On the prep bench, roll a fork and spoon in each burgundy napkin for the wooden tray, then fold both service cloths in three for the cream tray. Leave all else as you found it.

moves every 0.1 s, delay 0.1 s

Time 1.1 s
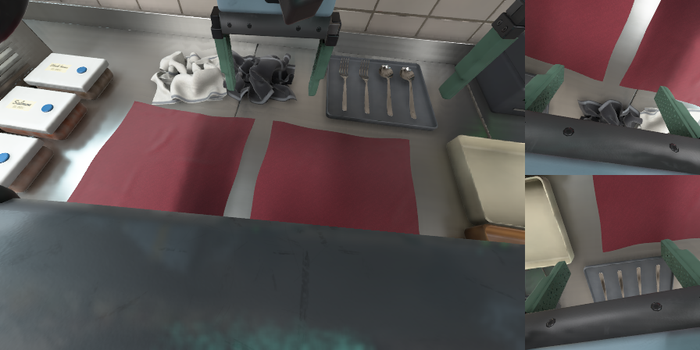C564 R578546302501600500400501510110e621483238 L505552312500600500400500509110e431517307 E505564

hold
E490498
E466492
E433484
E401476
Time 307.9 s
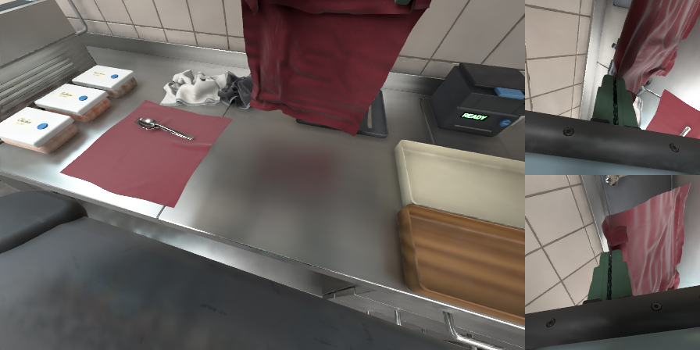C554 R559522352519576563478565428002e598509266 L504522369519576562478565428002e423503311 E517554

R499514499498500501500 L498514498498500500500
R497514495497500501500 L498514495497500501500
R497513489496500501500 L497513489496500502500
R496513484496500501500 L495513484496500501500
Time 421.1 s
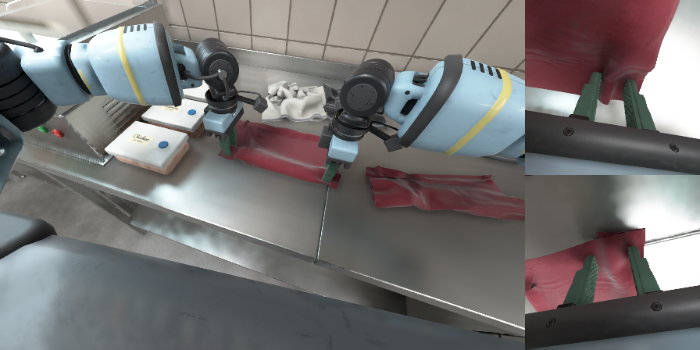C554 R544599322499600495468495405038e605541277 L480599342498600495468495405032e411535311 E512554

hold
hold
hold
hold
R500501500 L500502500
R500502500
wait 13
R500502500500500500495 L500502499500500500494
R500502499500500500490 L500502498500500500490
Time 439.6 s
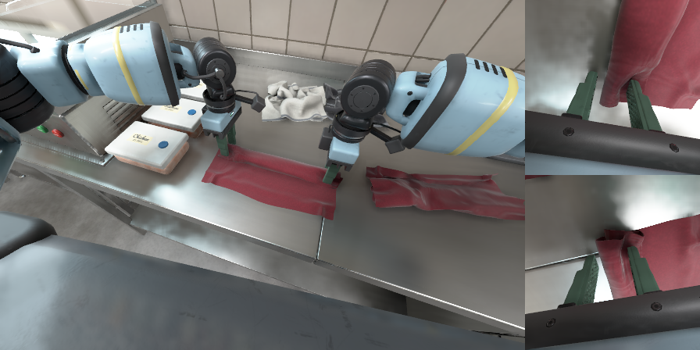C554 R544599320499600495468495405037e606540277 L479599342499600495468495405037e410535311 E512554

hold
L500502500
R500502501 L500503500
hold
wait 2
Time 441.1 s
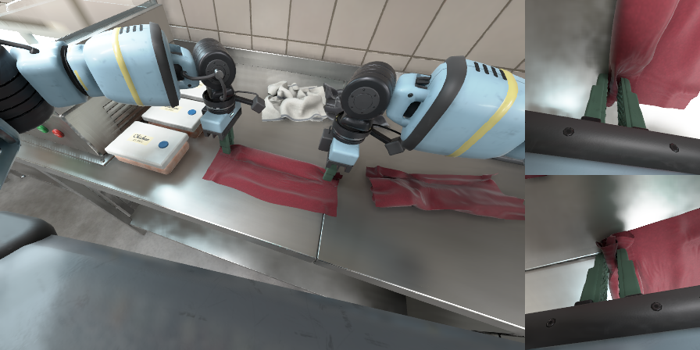C554 R544599320498600495468494405013e606540277 L479599342499600495468495405013e410536311 E512554

R500503498500500500495 L499504499
R500503498500500500495 L499504499
L498504498
hold
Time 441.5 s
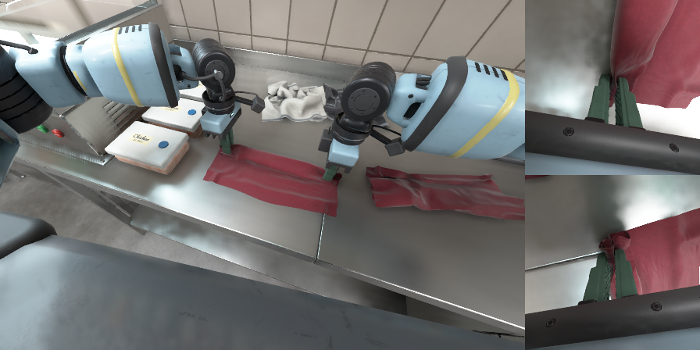C554 R543599320498600495468495405008e606540277 L479599341499600495468495405009e410536311 E512554

hold
hold
L499503500
R501500501e500496500 L500501502500500501500
R502497504501500499500 L501498504501500500500
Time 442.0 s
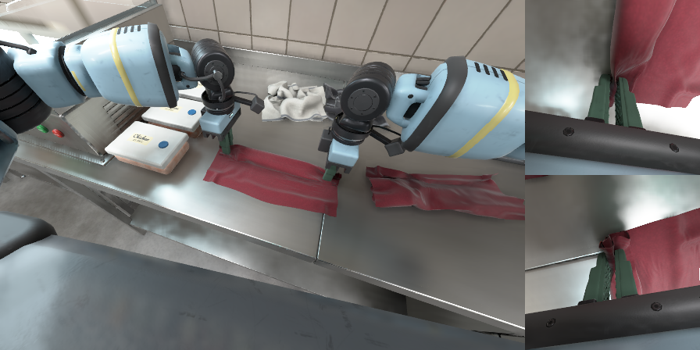C554 R543599319498600495468495405008e606540277 L478599341499600495468495405008e409536310 E512554

R502494506502500499500 L501494505502500500500
R502492506502500499500 L501492506503500499495
R502490505503500499500 L502491505503500499500e500491499
R501490504504500499500 L502490504503500499500
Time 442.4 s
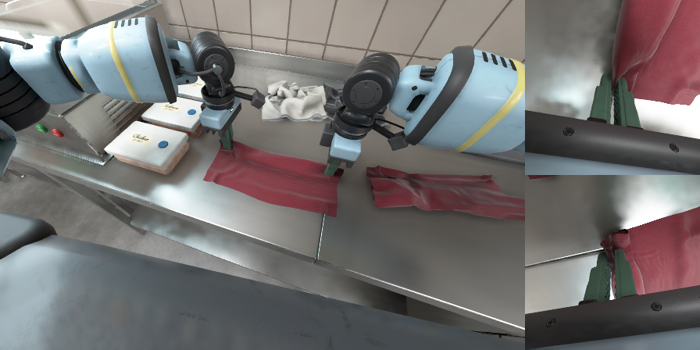C554 R544596322500600498468498405008e606538276 L479596343500600498468498405003e410534310 E512554

R501489504506500498500 L502488504506500498500
R501488504509500497500 L501488504509500497500
R501487503511500497500 L501488504511500496500
R501490503512500496500 L501489503512500496500
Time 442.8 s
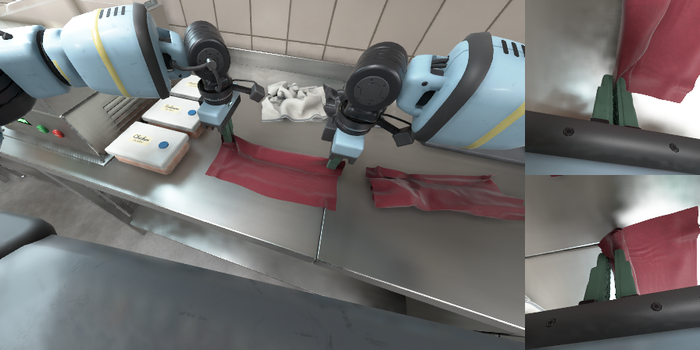C554 R545591324503600509468510406008e606534276 L480591345503600509468510406003e408531309 E512554

R501495501514500495500 L500494502514500496500
R500498499516500495500 L499498500516499495500
R498500494517500495500 L498500495517499494500
R497501490517500495500 L496501491518500494500
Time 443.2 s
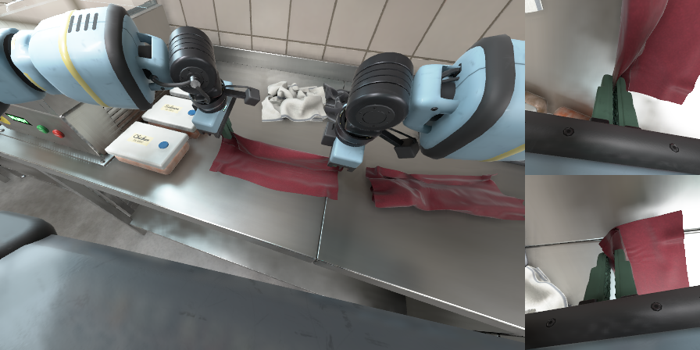C554 R545589324511594531470533411008e608532274 L480589345510594531470533410003e401531306 E512554

R497504488515500495500e497497501 L496503489516500495500
R497505488514500495500 L496504489514500495500e484506491
R496506489513500495500 L496506489513500496500
R496507489511500496500 L496507489512500496500
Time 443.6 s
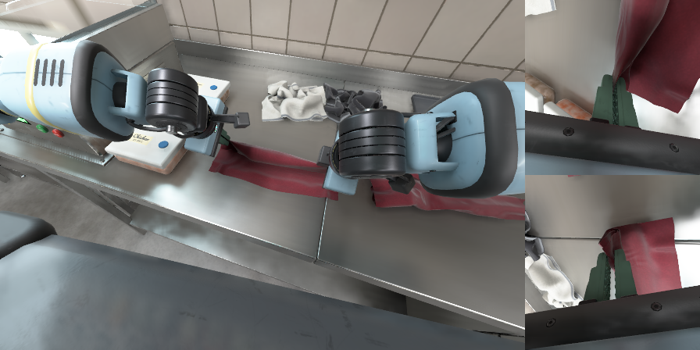C554 R543590319518583553474556421008e608531274 L478590341518583552473555421003e393533302 E512554

R497509490509500497500 L496509490510500497500
R497507492508500497500 L497506492508500497500
R498506493506500498500 L498506494506500498500
R499506494505500499500 L498506495505500499500
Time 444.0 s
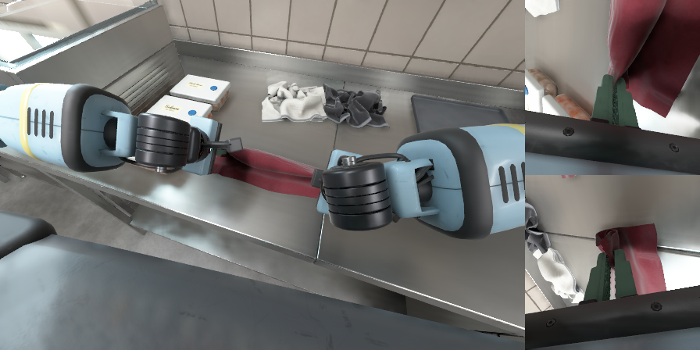C554 R542593315521575563476566429008e605533277 L477593337521575563476566429003e389538300 E512554

R499506495504500499500 L499506496505500499500
R499505497503500499500 L499505497504500498500
R499503499502500499500 L499503498
L500501499
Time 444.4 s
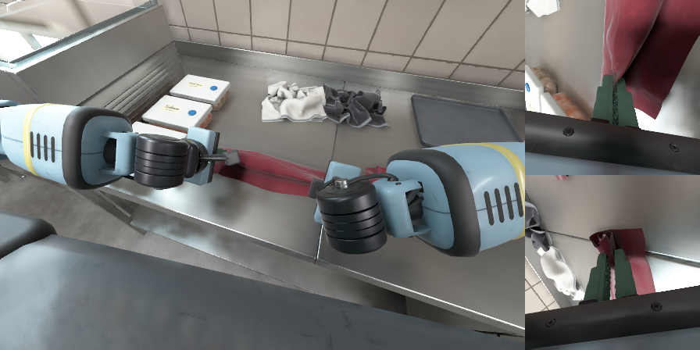C554 R541596313522570568478571434008e603535278 L476596335523570568478572434003e388541299 E512554

R500500499
hold
R500500500
hold
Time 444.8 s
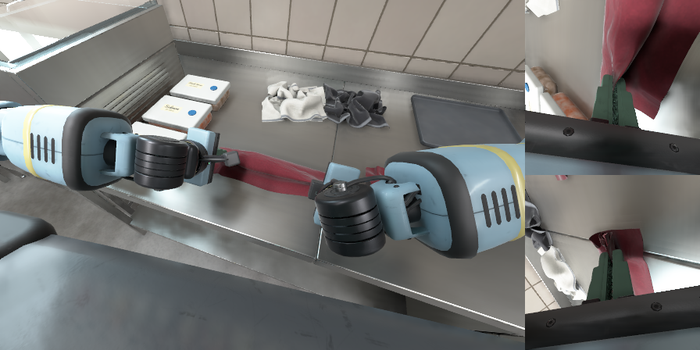C554 R541596313523570568478572434003e602536278 L476596335523570568478572434003e387542299 E512554

hold
hold
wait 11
R500500500500500500506 L500500500500500500510
L500500500500500500506
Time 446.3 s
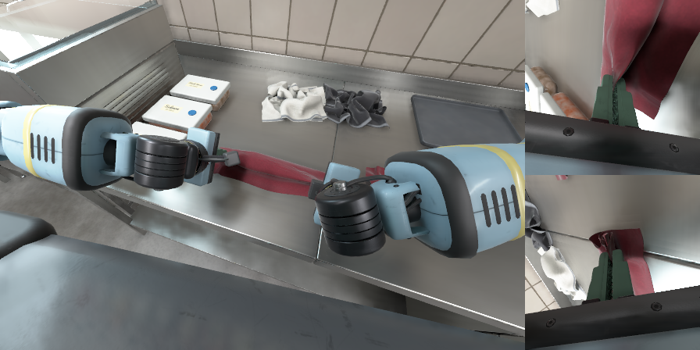C554 R541596313523570568478572434003e603536278 L476596335523570568478572434004e387542299 E512554

hold
hold
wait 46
R500500500500500500506 L500500500500500500507
hold
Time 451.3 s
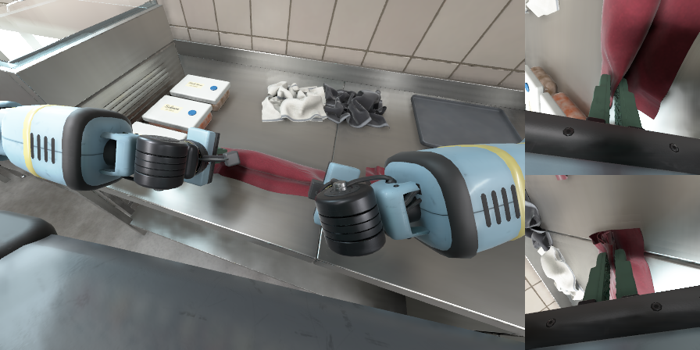C554 R541596313523570568478572434009e603536278 L476596335523570568478572434007e387542299 E512554

hold
hold
hold
hold
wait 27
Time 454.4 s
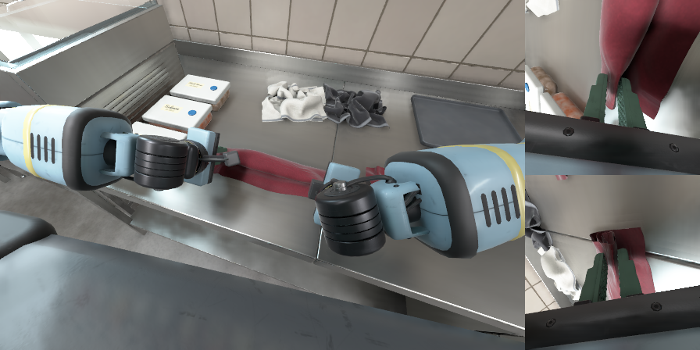C554 R541596313523570568478572434015e603536278 L476596335523570568478572434014e387542299 E512554

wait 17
R500500500500500500504 L500500500500500500504
hold
R500499500
L500499500
hold
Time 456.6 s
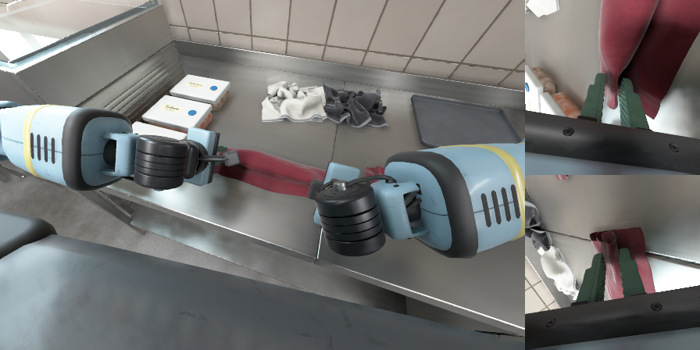C554 R541596313523570568478572434019e603536278 L476596335523570568478572434018e387542299 E512554

R500498499 L499498499
R499496497499500500500 L498496497499500501500
R498494496498500501500 L498494495498500501500
R498493496497500501500 L499493496498500501500
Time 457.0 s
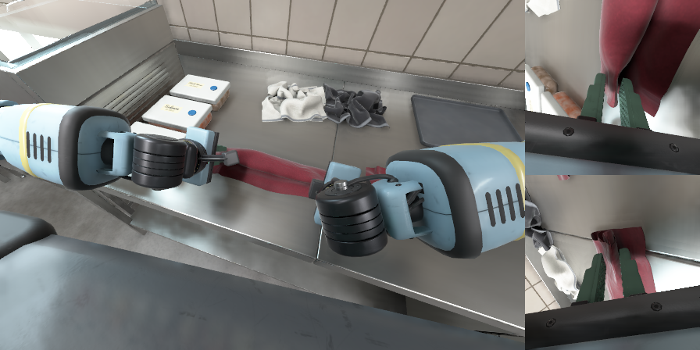C554 R541595312523570568478572434019e603535278 L476595334523570568478572434018e387541299 E512554

R499492497497500501500 L499493497497500501500
R500492497497500501504 L499492497497500501504
R500492498494500502500 L499492498494500502500e503487501
R500492500490500503506e505492495 L500492500490500503505
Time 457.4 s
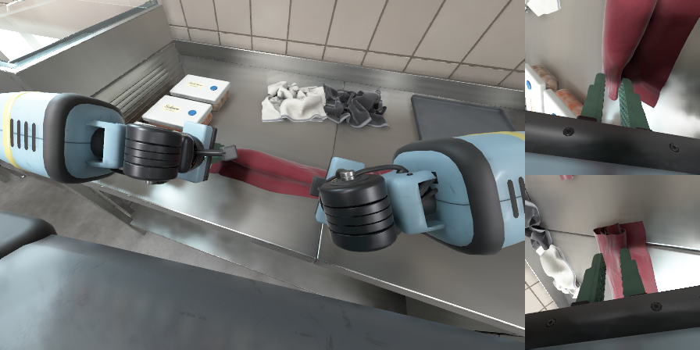C554 R540591311521573565477568430021e604533278 L475592332522573565477568431022e387538298 E512554

R501492502487500504500e508489493 L501491502487500505500
R502491505485500505505 L502490505485500505504
R503495507483500505500 L503494506483500506500
R502495508484500505500 L504494507483500506503
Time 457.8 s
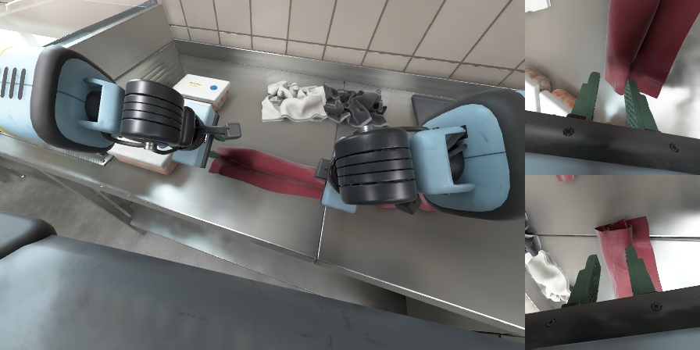C554 R541587311517585549473552419032e607529275 L475587333517585550473553419031e390530300 E512554

R502497507484500505500 L503497506483500505500
R502500506484500505504 L502500506483500505500
R501501505484500506500 L502502505484500505500
R501501505485500506500 L502501505485500505503
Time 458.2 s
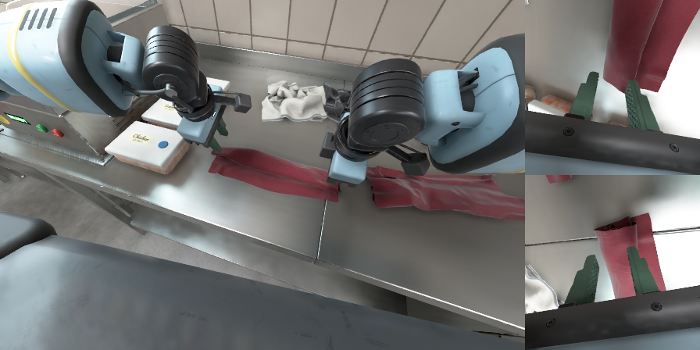C554 R542586314509596526469528409036e609530274 L476586336509596526470528409034e397527303 E512554

R502501505486500505500 L502501504485501505500
R502502505487500504500 L502501504487501504500
R501502505489500503500 L502502504489500504500
R501502504491500503503 L501502503491500503500
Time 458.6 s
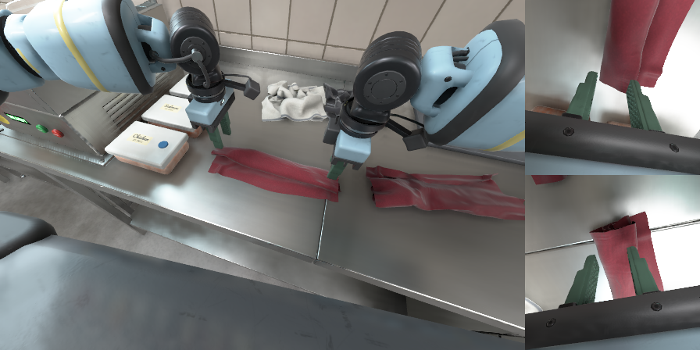C554 R543587316501600504468504405036e608533275 L477586338502600504468505406037e404528307 E512554

R501502502494500502500 L500501502494500502500
L500500501
hold
hold
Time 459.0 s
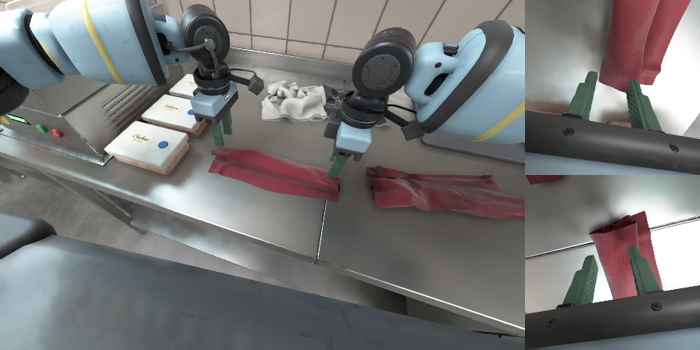C554 R543587317498600494468494405039e606535276 L478586339498600495468495405037e408528309 E512554

hold
hold
R500502501e498497501 L500503500500500500503
R499505501500500500504 L499505500
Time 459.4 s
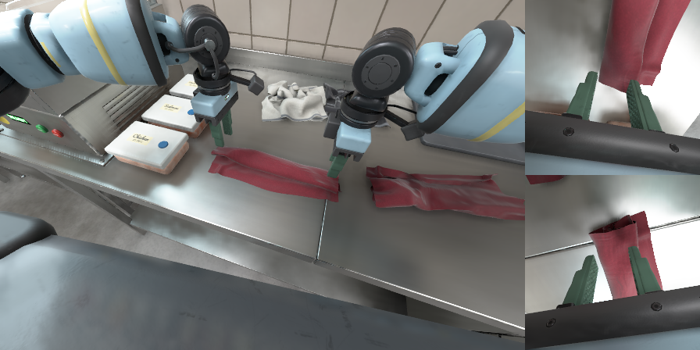C554 R543587317498600495468494405039e606535276 L478587339499600495468495405038e409528309 E512554

R499507502 L499507501
R499509502500500500503 L499509501
R498510502 L499510501
R499510501 L500511500
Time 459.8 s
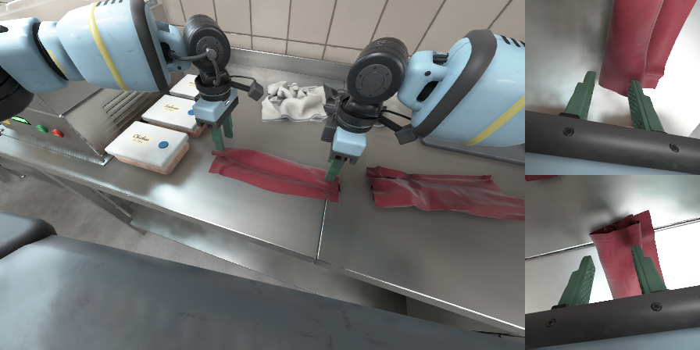C554 R542591318498600495468494405046e606535276 L477590339498600495468495406040e408530309 E512554

R500511501 L500512500500500500503
R500511500 L500512500
R500511500 L500511500
R500510500 L500511500
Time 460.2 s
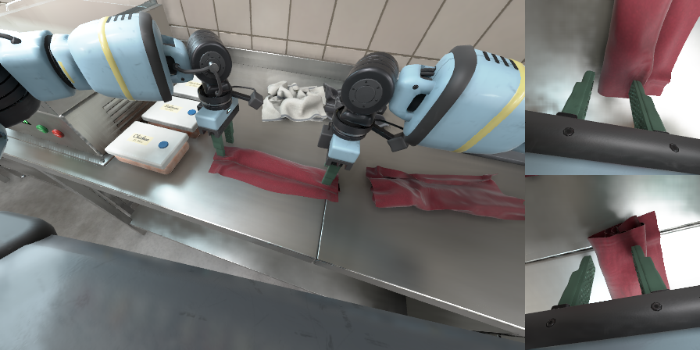C554 R542596318498600495468494405046e606538277 L477595339498600495468495406043e408532310 E512554

R500509500 L500510500
R500507500 L500508500
R500504500 L500504500
R500502500
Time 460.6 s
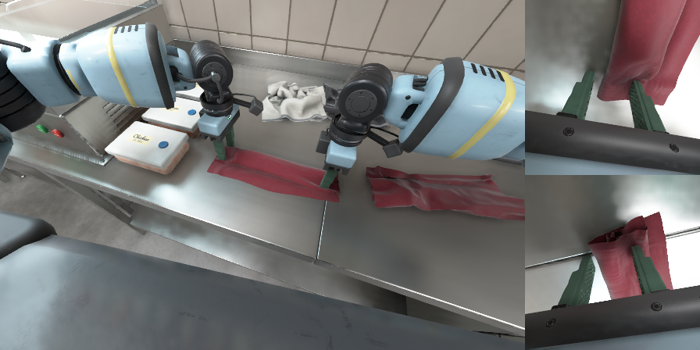C554 R542599319498600495468494405046e605540277 L477599340499600495468495406043e409534310 E512554

hold
hold
R500502500
hold
R500503500
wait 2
R500502499500500500494 L500502500500500500493
R500502499500500500487 L499502499500500500487
R500503498 L499502498
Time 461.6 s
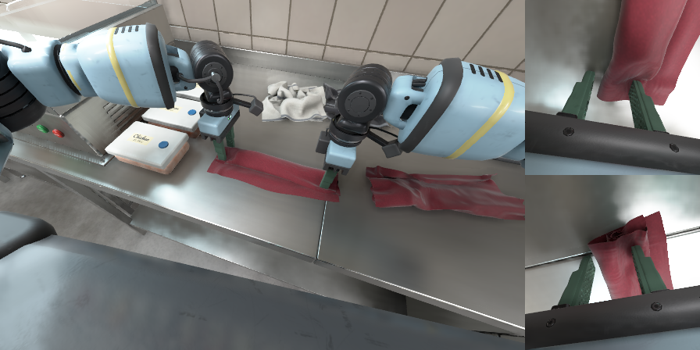C554 R542599318498600495468494405045e605540277 L478599340499600495468495406043e409534310 E512554

R500503499500500500493 L499503499500500500494
R500503499 L499503499
R500503499501500500494 L499503499500499500494
R500503498
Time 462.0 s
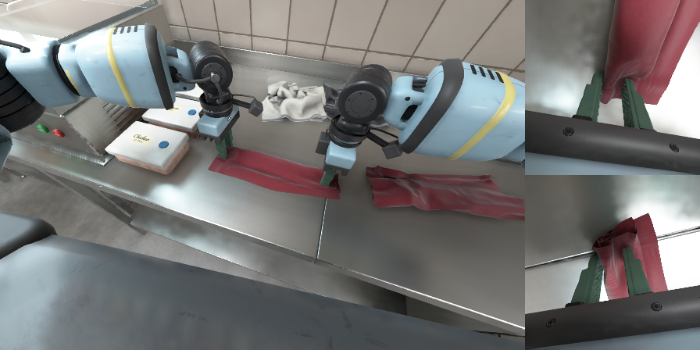C554 R542599318498600494468494405026e606540277 L477599339499600495468495406024e408534310 E512554

R500503499500500500492 L499503499500500500493
R500503499
R500504498500500499495 L499503499500500500496
hold
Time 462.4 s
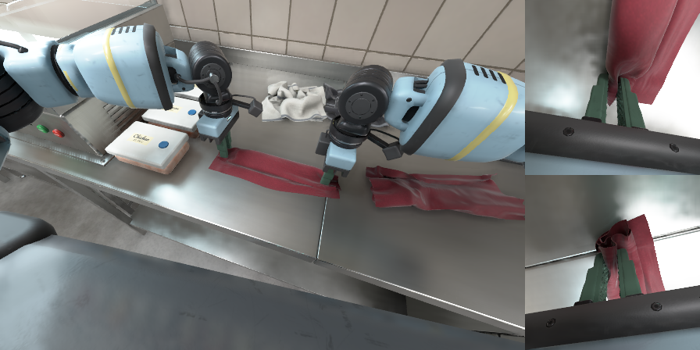C554 R542599317498600495468495405014e606540277 L477599338499600495468495405013e408534310 E512554

R500504498499500500495 L498504498500500501495
R500504498499500500495 L498504498500500501495
R501505497
L498504499
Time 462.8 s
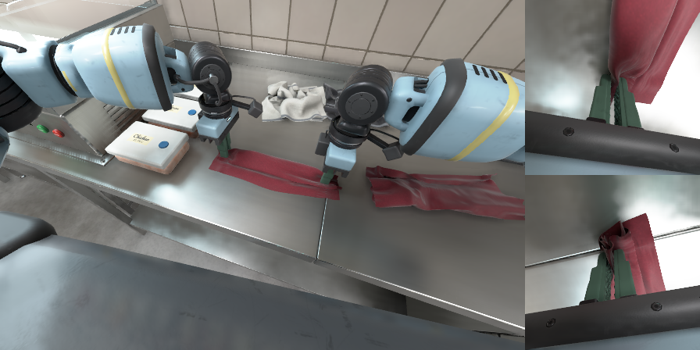C554 R541599317498600495468495405007e606540277 L477599338498600495468495405007e407534310 E512554

hold
R500505499
L499504500
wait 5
R501501499 L499500500500500500500
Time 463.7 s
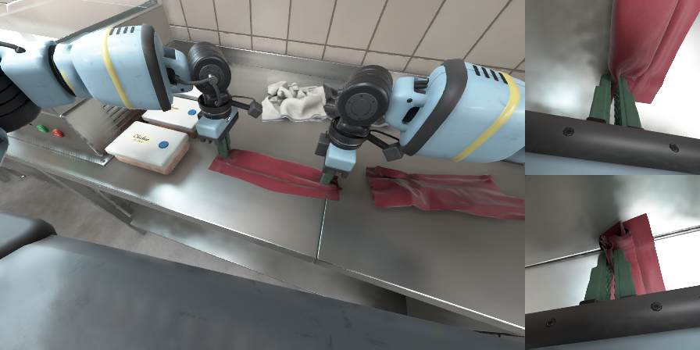C554 R541599317498600495468495405006e606540277 L477599337499600495468495405007e407534310 E512554

R501497500 L499496500e499493499
R500493500500500500490e500492500 L499491501e500492499
R500490500501500500500 L500488501
R500487501 L501486501501500500500
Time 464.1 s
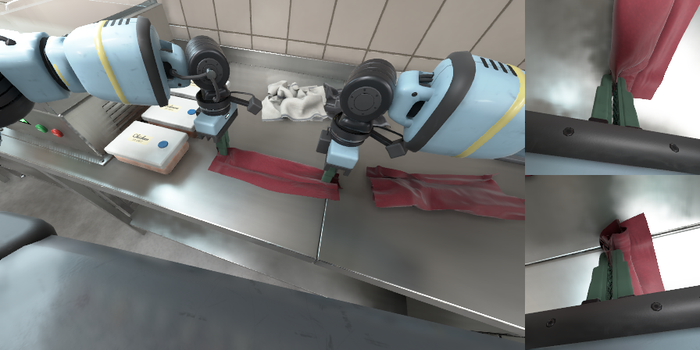C554 R541597316498600495468495405003e606538276 L477596337499600495468495405004e407532309 E512554

R500485501 L501486501501500500490
R500483501501499499500 L500484501
R501482501 L500482501501500500500
R502480501 L501479500501499500500
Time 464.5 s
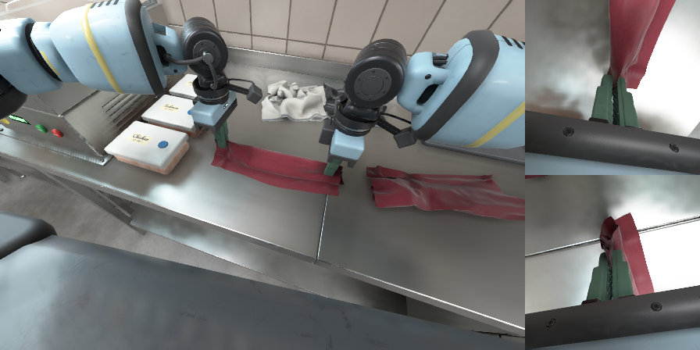C554 R541589317499600497469496405003e606535276 L477589338499600496468496405004e407529309 E512554

R504477502501499500500 L503477499501498500500
R507474502501498499500 L505474498501498499500
R509472503501497499500 L507473497501497499500
R511473503501496500500e505485495 L509473495501497500500
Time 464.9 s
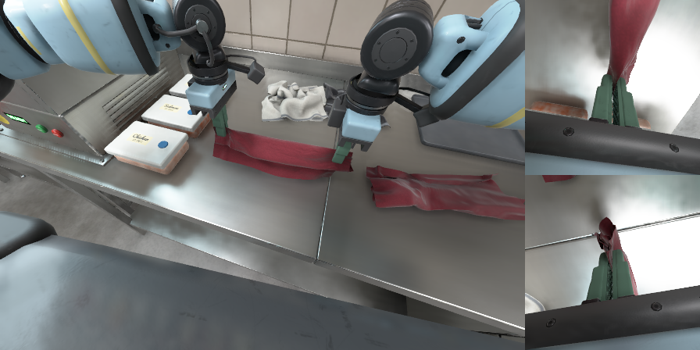C554 R543578318500600498471498404003e606530275 L479578337500600498471498404004e407525308 E512554

R514474504501496500500e506485493 L511474494501496500500e506491500
R516479505501496499500 L513478494501495500500e509485499
R516484505501495499500 L514485494501495500500
R518488506501494500500 L515488494501495500500
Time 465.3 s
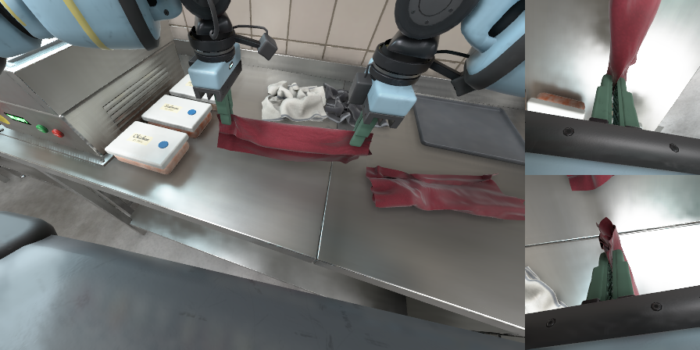C554 R550568320500600499477499403003e609525273 L484568335500600500477500403004e411519308 E512554

R520493507500494500500 L517492493500494500500
R523495508500493500500 L520494492500493500500
R525495509500493500500 L523495492500493500500
R528495510500492499500 L526496491500492500500
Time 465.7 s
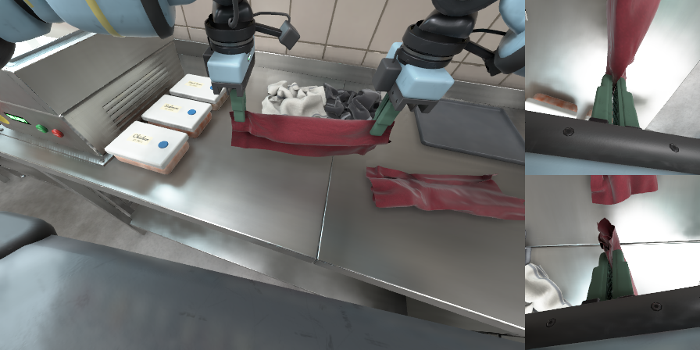C554 R559564323500600500487500401003e612524270 L492564331500600500487500401004e417516309 E512554

R529496511500491499500 L528496490500491500500
R530496512501491500500e508500493 L530496490500491499500
R531497512501491500500e508498492 L532497490500491499500
R532497512500491499500 L533497490500491500500
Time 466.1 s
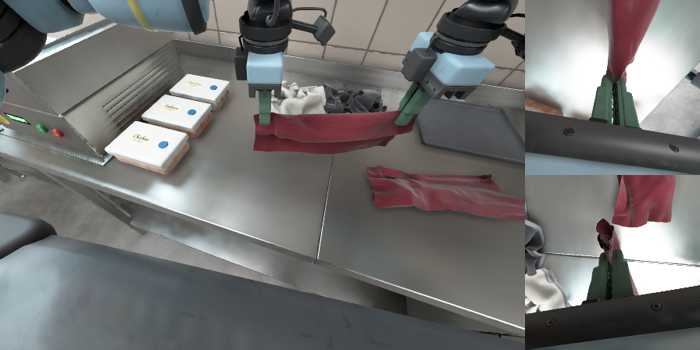C554 R572563328500600500500500400003e615525267 L505563327500600500500500400004e428513310 E512554

R532498513500491499500 L533498490500491500500
R531498513501491500500 L533498491500490500500e530494497
R530498512501491500500 L533499491500491500500e531495496
R529498511500491499500 L532499491500492500500e530496495
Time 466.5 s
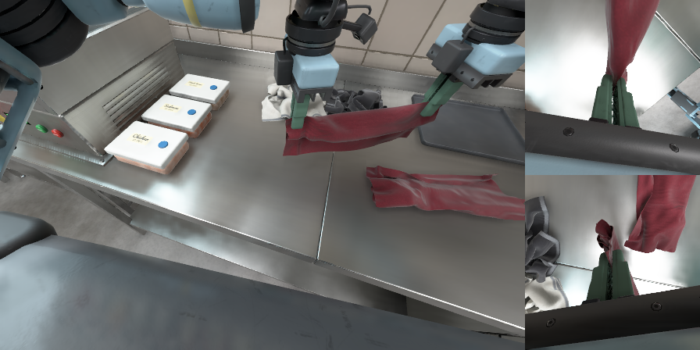C554 R584562332500600500513500401003e617525265 L518562323500600500513500401004e442511309 E512554

R526500510500492499500 L530500491500492500500
R523500510500492500500 L527500492500492499500
R520500509500493500500 L524500493500493499500
R512499505 L514500496
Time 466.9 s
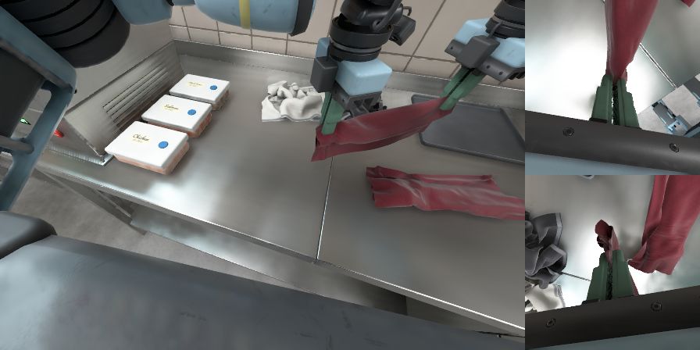C554 R598562337500600499527499404003e617525265 L533562319500600500527500404004e455510307 E512554

L504500499500499500500
hold
R499500500
hold
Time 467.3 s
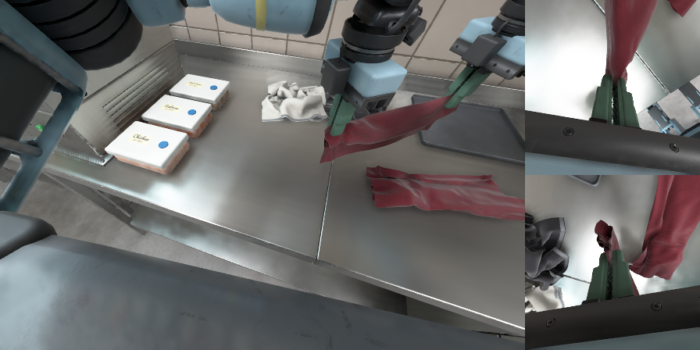C554 R599561338500600500528500404003e617525266 L535562319500600500529500404004e459510306 E512554

E495499
E476495
E447488
E420482
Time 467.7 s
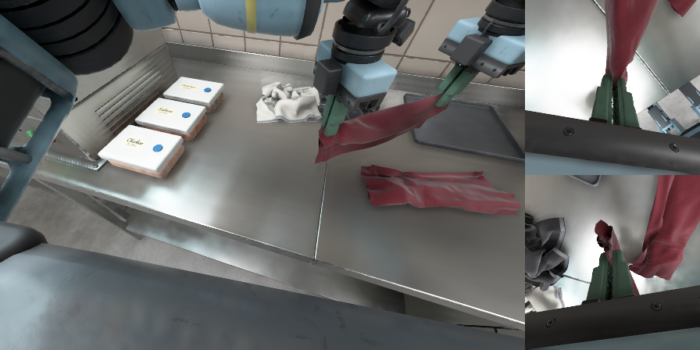C554 R594562343500600500533500406003e615525272 L530562320500600500534500406004e454511304 E508554

E411480
E424483
hold
hold
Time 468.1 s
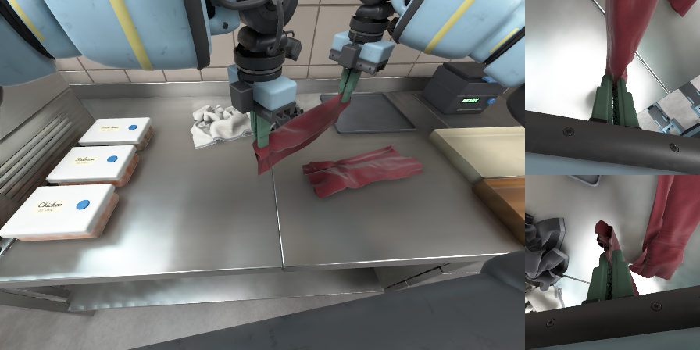C549 R550563367500600500564500423003e595527307 L498563324500600500564500423004e433512282 E488549

hold
hold
hold
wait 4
B500499498
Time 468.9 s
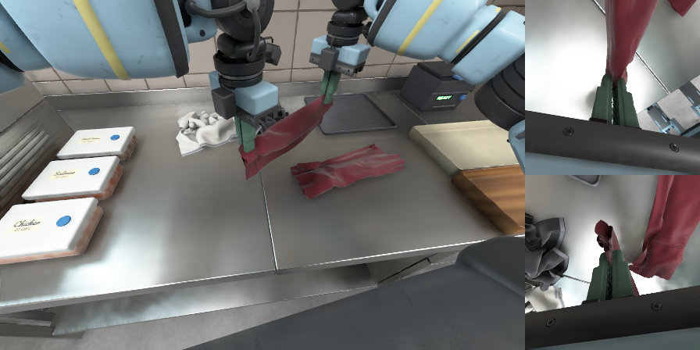C549 R544563369500600500567500426003e591527311 L494564323500600500567500426004e431512279 E486549

B501495494
B502491490
B503487485
B503483480
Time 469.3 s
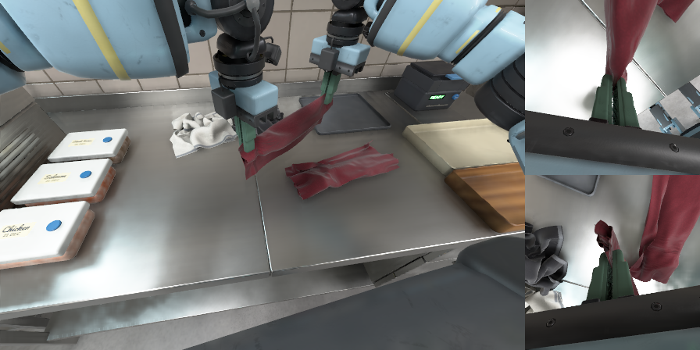C549 R544563369500600500567500426003e592527311 L494563323500600500567500426004e431512279 E486549

B503479476
B504476472
B505473469
B505471466
